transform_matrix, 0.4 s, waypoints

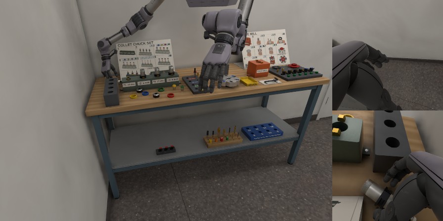R 299 -602 871, -30 21 -93, 90 38 -21, 54, tips 15 12 124, 24 81 125, 5 81 125, -11 40 66, -27 38 59. L 569 255 1085, 0 0 -100, -100 0 0, 96, tips 15 12 123, 26 -105 124, 5 -106 125, -16 -106 122, -40 -102 103. Base. Camera 1202 515 1357, -70 -51 -49, -57 82 -5
right matrix: -0.306 0.903 -0.301 0.299 0.903 0.375 0.209 -0.602 0.302 -0.208 -0.930 0.871; gripper: 0.054; thumb: 0.015 0.012 0.124; index: 0.024 0.081 0.125; middle: 0.005 0.081 0.125; ring: -0.011 0.040 0.066; little: -0.027 0.038 0.059
left matrix: -0.001 -1.000 0.000 0.569 -1.000 0.001 0.001 0.255 -0.001 0.000 -1.000 1.085; gripper: 0.096; thumb: 0.015 0.012 0.123; index: 0.026 -0.105 0.124; middle: 0.005 -0.106 0.125; ring: -0.016 -0.106 0.122; little: -0.040 -0.102 0.103
base: 0.000 0.000 0.000

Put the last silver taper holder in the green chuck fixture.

right matrix: -0.313 0.900 -0.302 0.299 0.900 0.383 0.207 -0.603 0.302 -0.207 -0.931 0.847; gripper: 0.053; index: 0.024 0.080 0.125; middle: 0.005 0.082 0.125; ring: -0.012 0.040 0.066
left matrix: -0.001 -1.000 0.000 0.569 -1.000 0.001 0.000 0.255 0.000 0.000 -1.000 1.085
